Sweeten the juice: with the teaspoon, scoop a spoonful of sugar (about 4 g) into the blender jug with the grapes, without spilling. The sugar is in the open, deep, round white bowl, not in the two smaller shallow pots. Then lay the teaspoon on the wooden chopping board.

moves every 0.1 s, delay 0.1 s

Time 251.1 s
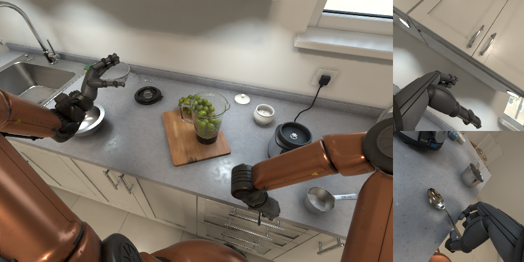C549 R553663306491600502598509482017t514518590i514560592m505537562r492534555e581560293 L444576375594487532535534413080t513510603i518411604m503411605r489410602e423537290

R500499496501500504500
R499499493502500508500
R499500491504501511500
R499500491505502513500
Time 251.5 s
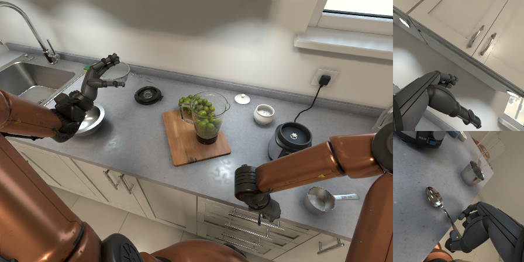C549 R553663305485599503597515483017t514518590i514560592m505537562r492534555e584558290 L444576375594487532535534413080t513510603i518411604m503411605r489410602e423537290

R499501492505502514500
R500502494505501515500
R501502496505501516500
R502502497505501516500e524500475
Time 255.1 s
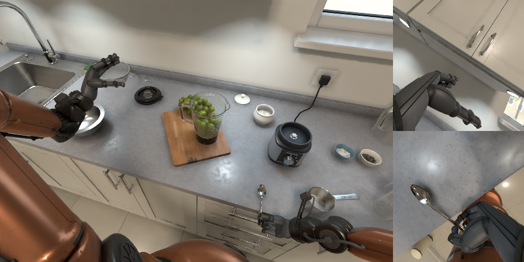C549 R549665302409521537522597499000t515528591i516544592m505537562r492534555e624579243 L444576375594487532535534413080t513510603i518411604m503411605r489410602e423537290

Rt500505500
Rt500501499i500498499
Rt501503497i501496497m500500499r500500499
Rt501505496i502493496m500500497r500500497
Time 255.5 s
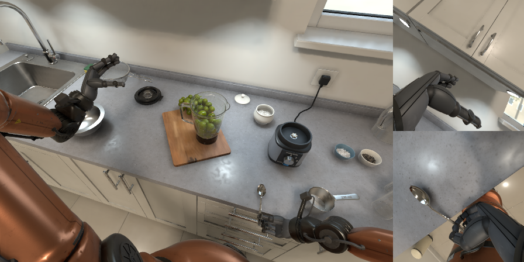C549 R549665302409521537522597499000t514531591i516543592m505537562r492534555e624579243 L444576375594487532535534413080t513510603i518411604m503411605r489410602e423537290

hold
Rt501506497m500500497
Rt501511494i502490493m500500497r500500498
Rt502512493i503489492r500500498
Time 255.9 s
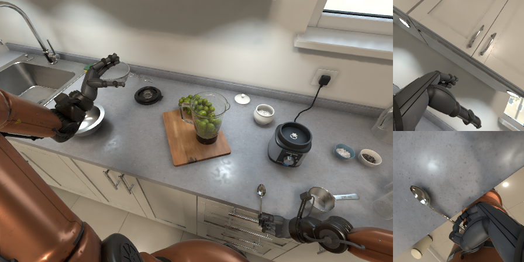C549 R549665302409521537522597499000t515531590i516541591m505537559r492534552e624579243 L444576375594487532535534413080t513510603i518411604m503411605r489410602e423537290

Rt502514493i503488491m500500497r500500498
Rr500500498
R500499500m500500498r500500498
R500497500m500500498r500501498
R500492500
R499487500
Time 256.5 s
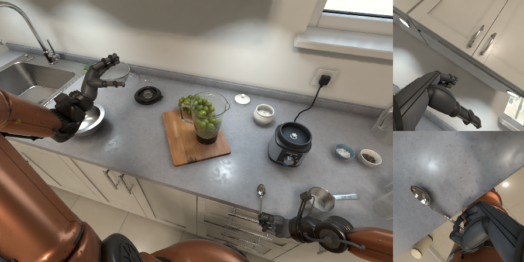C549 R549665302409521537522597499000t514532589i516541590m505537555r492534549e624579243 L444576375594487532535534413080t513510603i518411604m503411605r489410602e423537290

R498481500m500501499r500501499
R498477502
R498476506
R499476511
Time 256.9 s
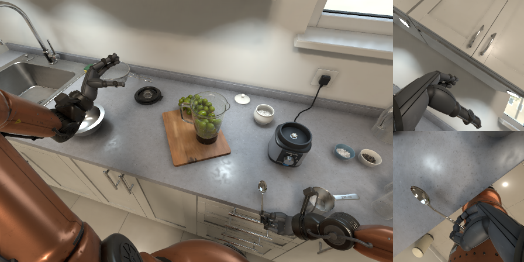C549 R549657303410521537522597499000t514532590i516541590m505538553r492536548e623574239 L444576375594487532535534413080t513510603i518411604m503411605r489410602e423537290

R500479516
R501484518
R501489515
R501493509
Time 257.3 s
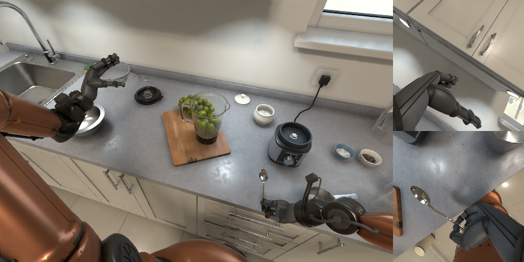C549 R549648309410521537523597499000t514532590i516541590m505538553r492536547e622572239 L444576375594487532535534413080t513510603i518411604m503411605r489410602e423537290

R500496504
hold
hold
R500500500
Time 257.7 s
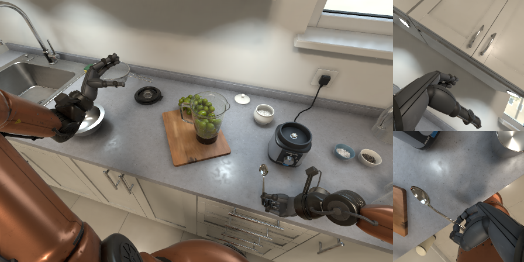C549 R549646311409521537522597499000t514532590i516541590m505538553r492536547e622572239 L444576375594487532535534413080t513510603i518411604m503411605r489410602e423537290

R500499500
R499495502500502501500
R498489505499504501500
R496479509497507501500
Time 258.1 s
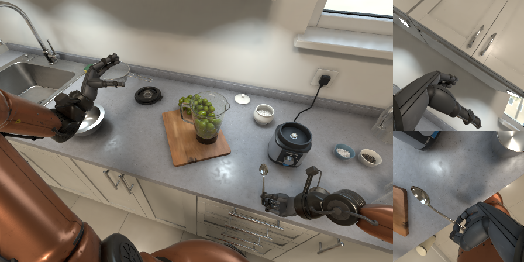C549 R549645312410521538522598499000t514532590i516541590m505538553r492536547e622572239 L444576375594487532535534413080t513510603i518411604m503411605r489410602e423537290

R494470513495511502500
R492467518495514503500
R492467522495515504500
R493471525494516505500
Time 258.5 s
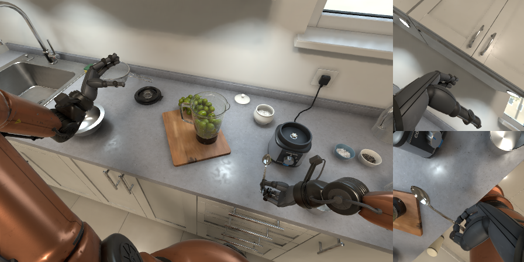C549 R546634318416521550518598490000t514532590i516541590m505538553r492536547e617561241 L444576375594487532535534413080t513510603i518411604m503411605r489410602e423537290

R493477527494517505500e480474516
R494482528495517505500e478476519
R494485529495517505500e479480519
R494486529495517506500
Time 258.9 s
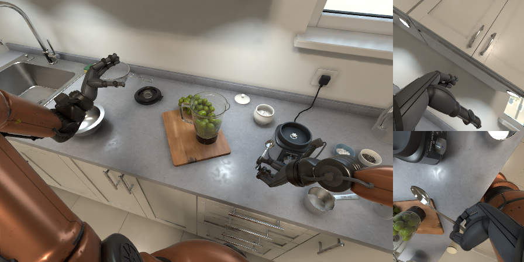C549 R544625328427521566509597479000t514532590i516541590m505538553r492536547e609550248 L444576375594487532535534413080t513510603i518411604m503411605r489410602e423537290

R495486529495516506500
R496487529495516506500
R496489530496517506500
R497491531497517506500
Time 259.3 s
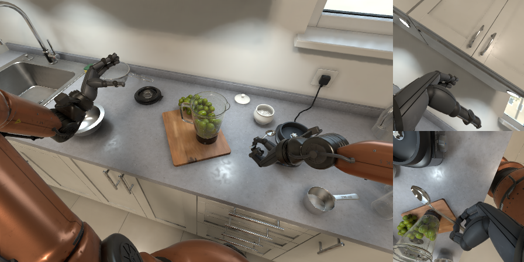C549 R542618343446521582492595470000t514532590i516541590m505538553r492536547e601544256 L444576375594487532535534413080t513510603i518411604m503411605r489410602e423537290

R499492531497516506500e482494519
R501493531497517507500e484497519
R501494532498517507500
R500494532498517507500
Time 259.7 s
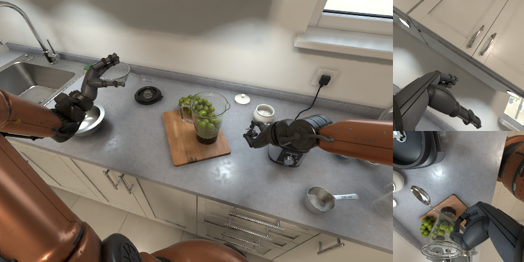C549 R542615357466521592474592470000t514532590i516541590m505538553r492536547e592541265 L444576375594487532535534413080t513510603i518411604m503411605r489410602e423537290

R501494532498517507500
R503494531499517507500
R504494531500516507500
R505494531501516507500
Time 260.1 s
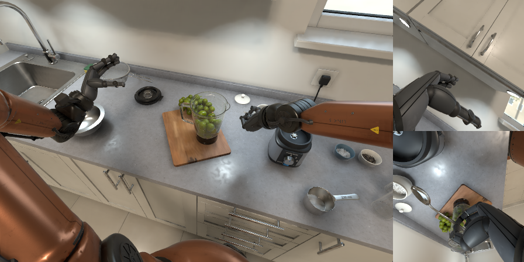C549 R543612372488521597457587476000t514532590i516541590m505538553r492536547e583540273 L444576375594487532535534413080t513510603i518411604m503411605r489410602e423537290

R506494531501517507500
R506494530501517507500
R506494530501517508500
R508495531502517508500e478508518
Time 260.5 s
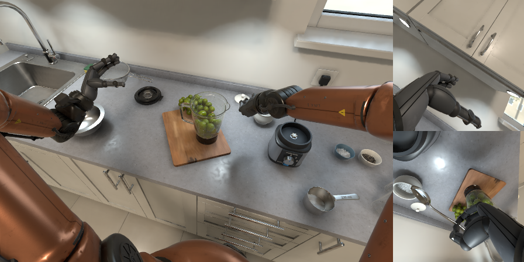C549 R546610386510520597444582489000t514532590i516541590m505538553r492536547e572540281 L444576375594487532535534413080t513510603i518411604m503411605r489410602e423537290

R509497530502517507500e477510518
R509498529503517506500
R509498529504517506500
R510499529504516506500
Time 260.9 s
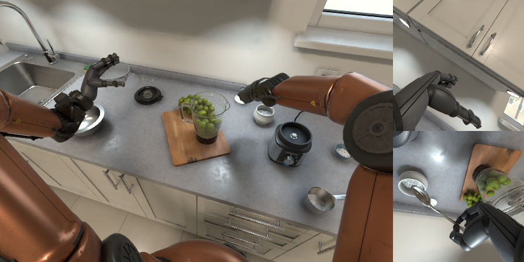C549 R550609397530520593435576504000t514532590i516541590m505538553r492536547e561544288 L443576374594487532535534413080t513510603i518411604m503411605r489410602e423537290

R511501529504516506500
R512502528505517506500e477523520
R511503528505517506500e480527520
R511508527505517506500e481534521
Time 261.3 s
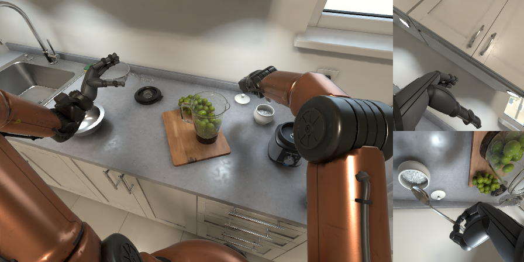C549 R556609411553518583432568528000t514532590i516541590m505538553r492536547e551552297 L444576374594487532535534413080t513510603i518411604m503411605r489410602e423537290

R510512526506516506500e483540521
R509515522506514505500
R509516517505512503500
R506513512503509502500
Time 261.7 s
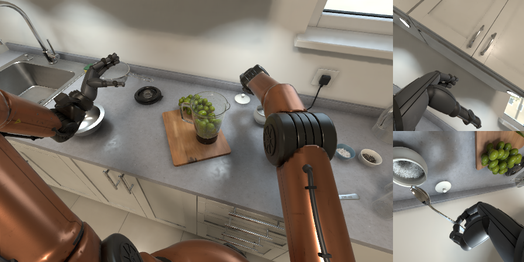C549 R561614422570518570436559549000t514532590i516541590m505538553r492536547e544569305 L444576374594487532535534413080t513510603i518411604m503411605r489410602e423537290

R503508507502505501500
R502504503501503501500
hold
hold
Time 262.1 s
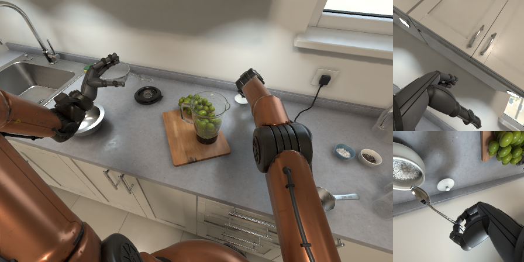C549 R563618426576518563440556557000t514532590i516541590m505538553r492536547e543579309 L444576374594487532535534413080t513510603i518411604m503411605r489410602e423537290

hold
hold
hold
R501502499502499501500
R503506498504499503500
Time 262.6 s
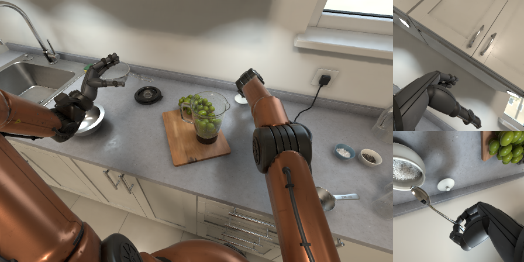C549 R563618426576517563439555557000t514532590i516541590m505538553r492536547e543580309 L444576375594487532535534413080t513510603i518411604m503411605r489410602e423537290

R506512497507500506500
R508517495509500508500
R509520494510500510500
R509517494511500510500
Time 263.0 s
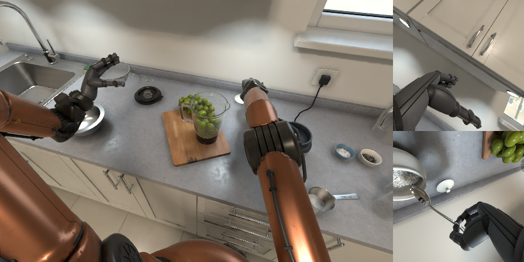C549 R565623425574518565435545562000t514532590i516541590m505538553r492536547e538578308 L444576375594487532535534413080t513510603i518411604m503411605r489410602e423537290

R508514496509501507500
R507512497507502504500e485522501
R506511497503503502500e487521500
R503510498501503500500
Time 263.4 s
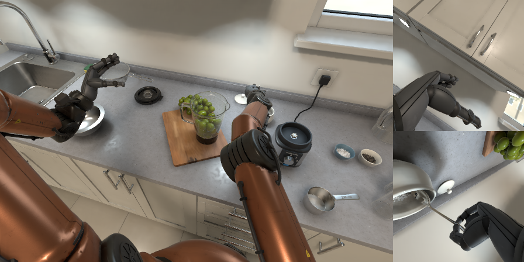C549 R569631423573517566432528568000t514532590i516541590m505538553r492536547e529587308 L444576375594487532535534413080t513510603i518411604m503411605r489410602e423537290

R502510499499503498500
R502509499498503498500
R502508499497502497500t504514493i503487491
R500508500496501496500
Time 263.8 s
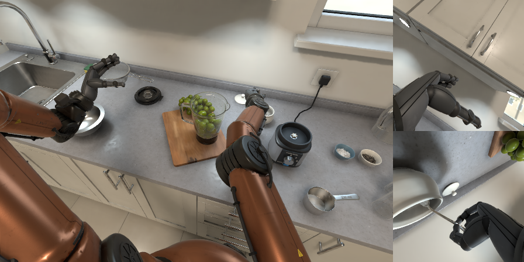C549 R570635422576517563435530570000t514532589i516541590m505538553r492536547e527592309 L444576375594487532535534413080t513510603i518411604m503411605r489410602e423537290

R499508501494500495500
R498508501492498494500
R498507501491497493500
R498506501491496493500
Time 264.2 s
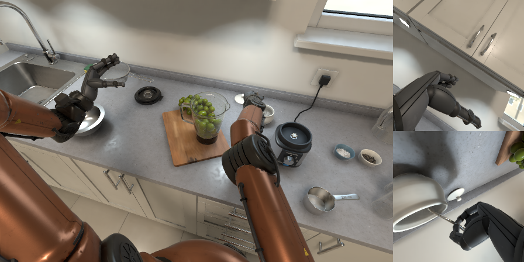C549 R570639423577517562438543566000t514532590i516541591m505538553r492536547e530592309 L444576375594487532535534413080t513510603i518411604m503411605r489410602e423537290

R497505500491495493500
R497505500491494493500
R497505500491493493500
R497505500492493493500
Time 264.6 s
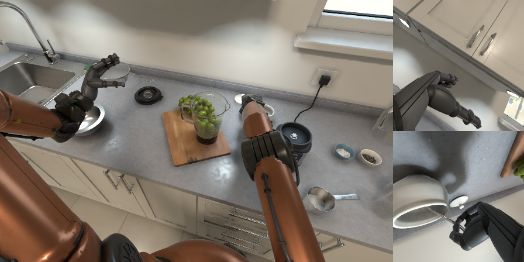C549 R568642423574517566439558554000t514532590i516541591m505538553r492536547e539589310 L444576375594487532535534413080t513510603i518411604m503411605r489410602e423537290

R496504499493493493500
R495503498493492492500
R495502497493492492500
R495502497494492492500
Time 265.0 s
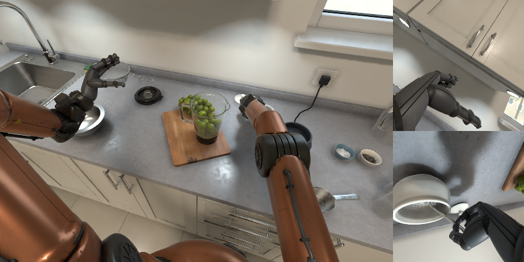C549 R566643423568516571441569542000t515532590i516541591m505538553r492536547e546588310 L444576375594487532535534413080t513510603i518411604m503411605r489410602e423537290

R496501497495491492500
R495501497495491493500
R494500497495491493500
R495500496496490493500
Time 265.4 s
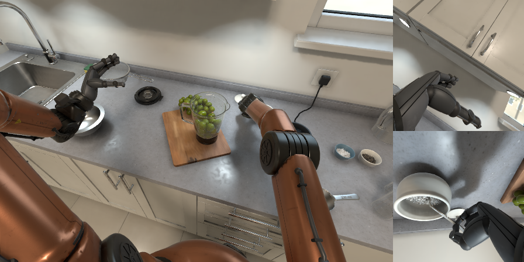C549 R564644422559515579445579526000t515532590i516541591m505538553r492536547e549586310 L444576375594487532535534413080t513510603i518411604m503411605r489410602e423537290

R494499496496489493500
R494499495496490493500
R495499495497490493500
R494500495498490493500
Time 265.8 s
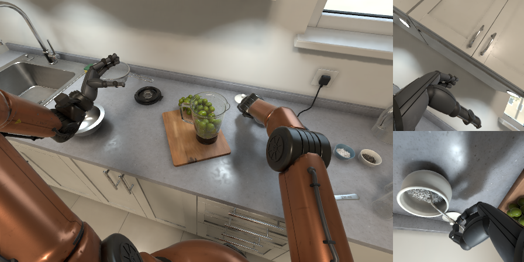C549 R561644420548513587451586513000t515532590i516541591m505538553r492536547e552583309 L444576375594487532535534413080t513510603i518411604m503411605r489410602e423537290

R495499495498490492500
R494499494497490492500
R495498494497490492500
R496498494498490491500
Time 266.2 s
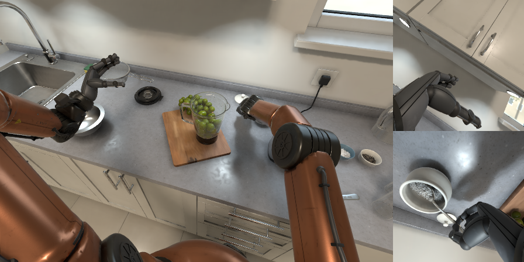C549 R558643418535512593461592503000t516532590i516541591m505538553r492536547e554579308 L444576375594487532535534413080t513510603i518411604m503411605r489410602e423537290

R496497494499491491500
R496495494499491491500
R496494493498491490500
R497492494499492490500
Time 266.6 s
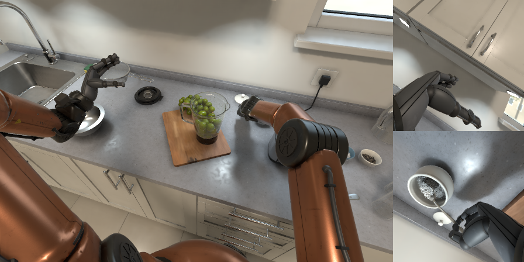C549 R556642416523510597474596497000t516532590i516541591m505538553r492536547e555575307 L444576375594487532535534413080t513510603i518411604m503411605r489410602e423537290

R497491494499493490500
R498490495500494491500
R499492496500495493500
R500494497500497495500
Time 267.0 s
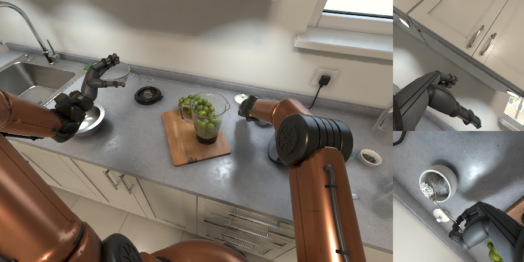C549 R554638414514508599488599494000t516532590i516541591m505538553r492536547e553570306 L444576375594487532535534413080t513510603i518411604m503411605r489410602e423537290

hold
hold
Rt501514492i503487489
hold
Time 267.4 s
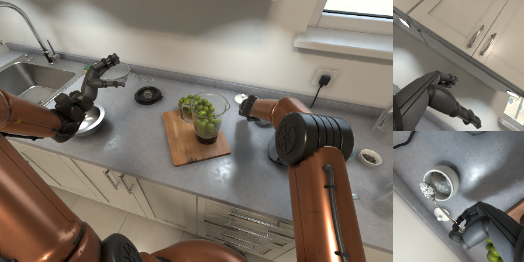C549 R554637413513507599491599494000t516532590i516541591m505538553r492536547e552568305 L444576375594487532535534413080t513510603i518411604m503411605r489410602e423537290

hold
hold
hold
hold
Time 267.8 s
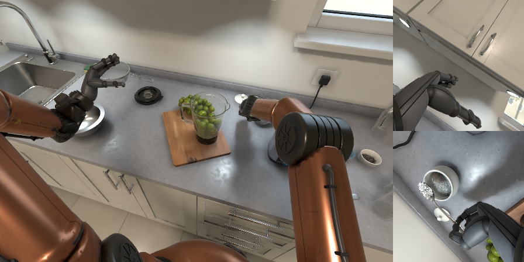C549 R554637413513507599491599494000t516532590i516541591m505538553r492536547e552568305 L444576375594487532535534413080t513510603i518411604m503411605r489410602e423537290

R500498499500499499500
R500496499499499498500
R500493498499499496500
R501491498500498495500
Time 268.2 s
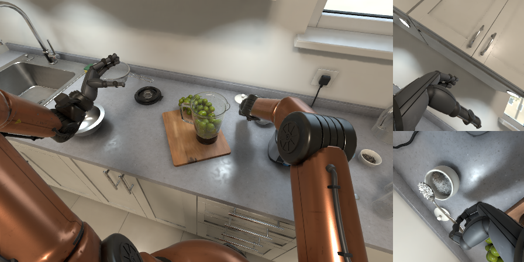C549 R554636413512508599493600493000t516532590i516541591m505538553r492536547e553568305 L444576375594487532535534413080t513510603i518411604m503411605r489410602e423537290

R499488497500497494500
R501486497499497493500
R500483496499496491500
R500480495499495491500
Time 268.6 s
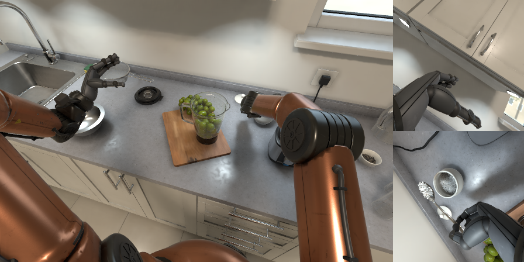C549 R554631412508508599504600492000t516532590i516541591m505538553r492536547e553564303 L444576375594487532535534413080t513510603i518411604m503411605r489410602e423537290

R499477494499494492500
R499476493499494494500
R497475493500493495500
R496475492500492496500
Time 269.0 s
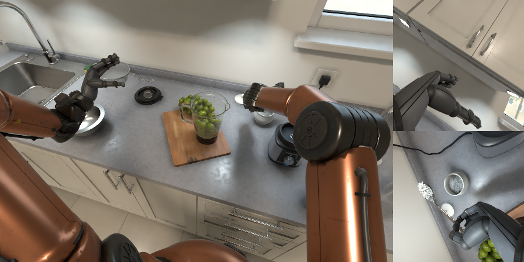C549 R553622410501508600515599492000t516532590i516541591m505538553r492536547e555558300 L444576375594487532535534413080t513510603i518411604m503411605r489410602e423537290

R493475491500492497500
R490477490500492499500
R487480488500492499500
R484482487500492499500
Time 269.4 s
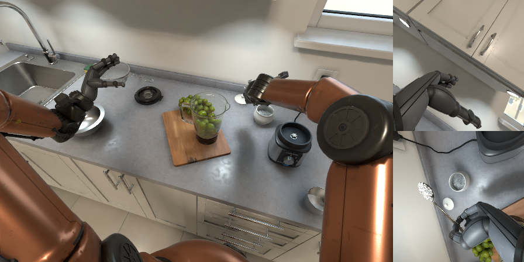C549 R549611405488508599520598494000t516532590i516541591m505538553r492536547e560551294 L444576375594487532534534413080t513510603i518411604m503411605r489410602e423537290

R480485486500492500500
R479487485500493500500
R478489484500493500500
R476490484500493500500
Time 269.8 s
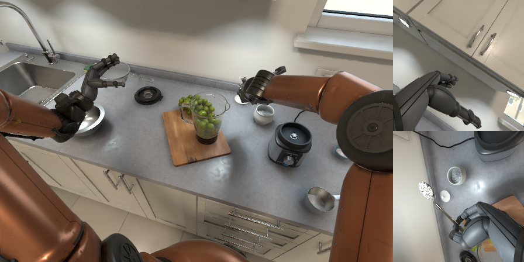C549 R540604399477508597521598497000t516532590i516541591m505538553r492536547e562545289 L444576375594487532534534413080t513510603i518411604m503411605r489410602e423537290

R476491484500493500500
R476493484500494500500
R476495483500494500500
R475497483500494500500
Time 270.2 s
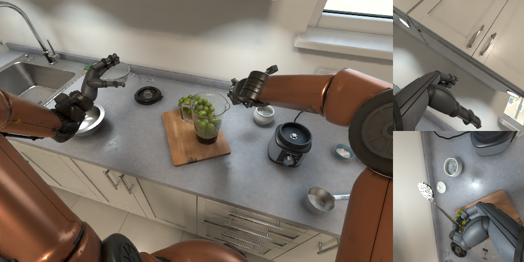C549 R529601392468508594521598499000t516532590i516541591m505538553r492536547e561540284 L444576375594487532534534413080t513510603i518411604m503411605r489410602e423537290

R476498484500495500500e487490491
R475499484500495501500
R474499483500495501500
R475500483500495500500
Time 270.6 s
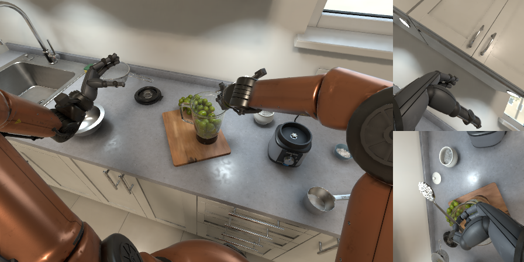C549 R518600384460508591520598501000t516532590i516541591m505538553r492536547e556535281 L444576375594487532535534413080t513510603i518411604m503411605r489410602e423537290

R475500483500495500500
R474500484499495500500
R475500484499495500500
R475500483500495500500
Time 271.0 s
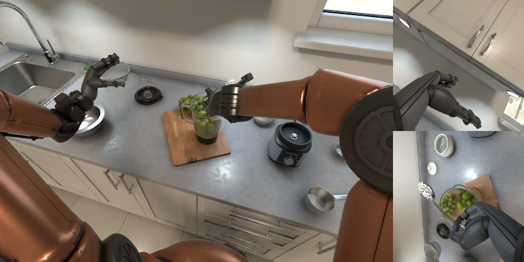C549 R508601378454508588520598502000t516532590i516541591m505538553r492536547e551533278 L444576375594487532535534413080t513510603i518411604m503411605r489410602e423537290

R474500483500495500500
R475501484500496500500
R477500485500496501500
R480500486500496501500
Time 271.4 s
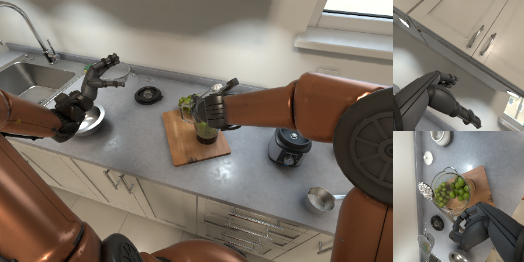C549 R496601370447508585520598503000t516532590i516541591m505538553r492536547e547531275 L444576375594487532535534413080t513510603i518411604m503411605r489410602e423537290

R484500489500497500500
R487500492500497500500
R490500494
R494500496500499500500t500513492
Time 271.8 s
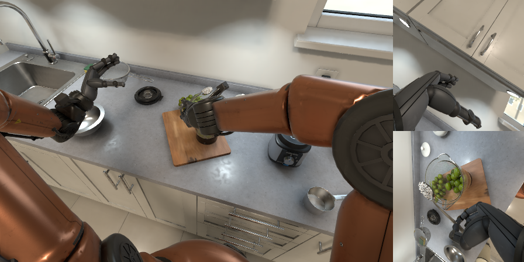C549 R489601365443508582519598504000t516532590i516541591m505538553r492536547e546530275 L444576375594487532535534413080t513510603i518411604m503411605r489410602e423537290

hold
R499500499
hold
hold
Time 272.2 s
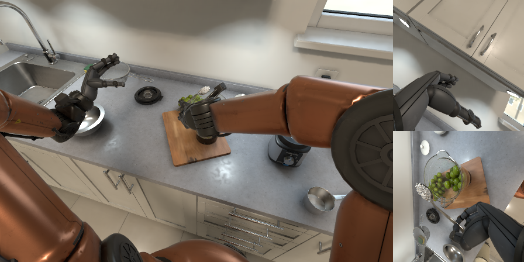C549 R488601365443508582519598504000t515532590i516541591m505538553r492536547e546530275 L444576375594487532535534413080t513510603i518411604m503411605r489410602e423537290

hold
hold
hold
hold
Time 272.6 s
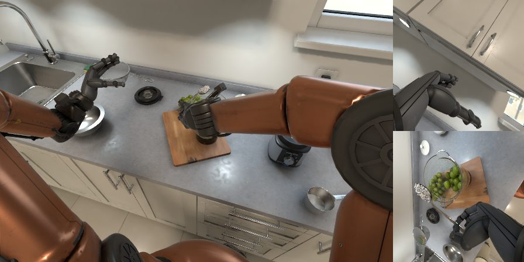C549 R488601365443508582519598504000t514532590i516541591m505538553r492536547e546530275 L444576375594487532535534413080t513510603i518411604m503411605r489410602e423537290

hold
hold
R501499500498500501500
R501498500497500503500
